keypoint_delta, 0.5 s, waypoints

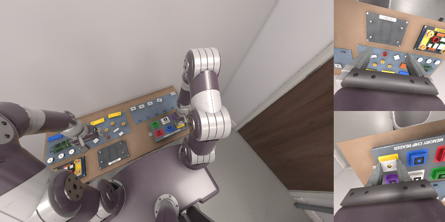R 89 692 360, 0 100 0, -90 0 -43, 39. L -366 579 188, 0 100 0, -90 0 -43, 94. Base. Camera 743, 0 84 55, 100 0 0

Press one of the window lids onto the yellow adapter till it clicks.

R500498500510500505490501495 L499500500501501499501501499 B500500500
